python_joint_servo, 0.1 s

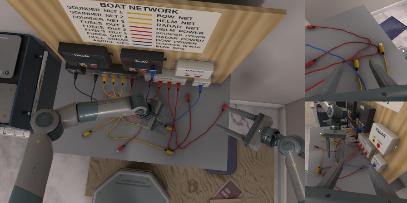R joints 42 76 -46 100 -56 54 -59, 574 -386 263, 37 72 -58, 89 -45 0, 75. L joints 72 9 -97 80 -83 53 -43, 544 -161 75, -16 -51 -85, -96 29 0, 77. Torso joints 829. Base. Camera 394 -110 1271, 21 2 -98, 11 -99 0
right.servo_j([0.736, 1.332, -0.803, 1.737, -0.979, 0.939, -1.030])
right.gripper.move(0.075)
left.servo_j([1.264, 0.159, -1.687, 1.389, -1.448, 0.923, -0.750])
left.gripper.move(0.077)
torso.move(0.829)
base.move(0.000, 0.000, 0.000)

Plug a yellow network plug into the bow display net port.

right.servo_j([0.736, 1.332, -0.803, 1.736, -0.978, 0.940, -1.031])
left.servo_j([1.266, 0.149, -1.685, 1.384, -1.435, 0.937, -0.743])
left.gripper.move(0.040)
